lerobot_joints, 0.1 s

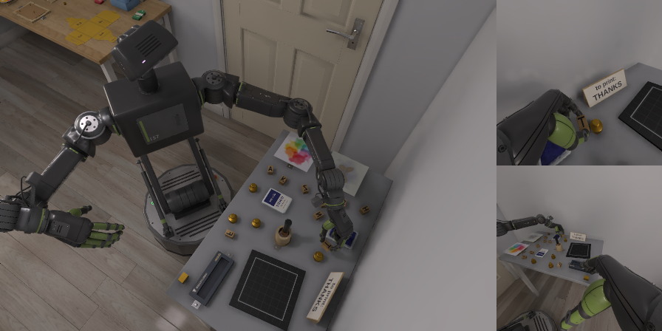R joints 67 56 -16 97 -69 101 -154, 403 -254 294, -32 51 -80, 85 53 0, 96, tips 15 -12 123, 21 106 124, 4 106 125, -13 107 122, -28 104 102. L joints 80 49 -76 64 -101 48 -138, 682 335 69, 15 -41 -90, -95 -32 -1, 13, tips 15 -27 124, 16 -66 125, 6 -43 65, -10 -41 57, -22 -41 52. Torso joints 302. Base. Camera 895 -56 1113, -49 23 -84, 44 90 0
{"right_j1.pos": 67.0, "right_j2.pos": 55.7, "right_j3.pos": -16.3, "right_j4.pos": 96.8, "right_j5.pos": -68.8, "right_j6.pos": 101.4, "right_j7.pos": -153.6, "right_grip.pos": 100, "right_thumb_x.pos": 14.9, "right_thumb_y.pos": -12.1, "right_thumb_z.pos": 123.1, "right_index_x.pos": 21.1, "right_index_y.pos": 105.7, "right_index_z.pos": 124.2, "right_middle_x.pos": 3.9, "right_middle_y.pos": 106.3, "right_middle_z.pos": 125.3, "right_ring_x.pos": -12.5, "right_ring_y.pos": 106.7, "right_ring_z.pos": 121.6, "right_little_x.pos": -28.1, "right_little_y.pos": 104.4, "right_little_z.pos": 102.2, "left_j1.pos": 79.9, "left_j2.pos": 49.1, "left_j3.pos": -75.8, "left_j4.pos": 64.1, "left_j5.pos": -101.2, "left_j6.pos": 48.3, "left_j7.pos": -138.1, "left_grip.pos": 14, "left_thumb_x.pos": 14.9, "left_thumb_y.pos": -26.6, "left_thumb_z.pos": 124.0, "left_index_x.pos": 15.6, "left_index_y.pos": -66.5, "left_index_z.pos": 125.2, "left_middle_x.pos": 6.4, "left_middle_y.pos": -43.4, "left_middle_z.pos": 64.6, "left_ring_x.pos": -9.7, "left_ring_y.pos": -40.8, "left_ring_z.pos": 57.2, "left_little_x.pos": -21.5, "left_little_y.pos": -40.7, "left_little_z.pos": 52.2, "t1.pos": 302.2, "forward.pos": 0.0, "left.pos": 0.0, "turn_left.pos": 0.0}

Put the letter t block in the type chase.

{"right_j1.pos": 67.0, "right_j2.pos": 55.7, "right_j3.pos": -16.4, "right_j4.pos": 96.8, "right_j5.pos": -68.8, "right_j6.pos": 101.4, "right_j7.pos": -153.6, "right_grip.pos": 100, "right_thumb_x.pos": 14.9, "right_thumb_y.pos": -12.0, "right_thumb_z.pos": 123.1, "right_index_x.pos": 21.1, "right_index_y.pos": 105.6, "right_index_z.pos": 124.3, "right_middle_x.pos": 3.9, "right_middle_y.pos": 106.3, "right_middle_z.pos": 125.3, "right_ring_x.pos": -12.6, "right_ring_y.pos": 106.7, "right_ring_z.pos": 121.6, "right_little_x.pos": -28.2, "right_little_y.pos": 104.3, "right_little_z.pos": 102.2, "left_j1.pos": 82.7, "left_j2.pos": 48.9, "left_j3.pos": -77.3, "left_j4.pos": 71.6, "left_j5.pos": -108.3, "left_j6.pos": 50.8, "left_j7.pos": -126.2, "left_grip.pos": 0, "left_thumb_x.pos": 16.1, "left_thumb_y.pos": -38.6, "left_thumb_z.pos": 120.9, "left_index_x.pos": 17.1, "left_index_y.pos": -54.7, "left_index_z.pos": 121.9, "left_middle_x.pos": 6.4, "left_middle_y.pos": -44.4, "left_middle_z.pos": 63.0, "left_ring_x.pos": -9.7, "left_ring_y.pos": -41.0, "left_ring_z.pos": 56.8, "left_little_x.pos": -21.2, "left_little_y.pos": -40.7, "left_little_z.pos": 52.2, "t1.pos": 302.2, "forward.pos": 0.0, "left.pos": 0.0, "turn_left.pos": 0.0}
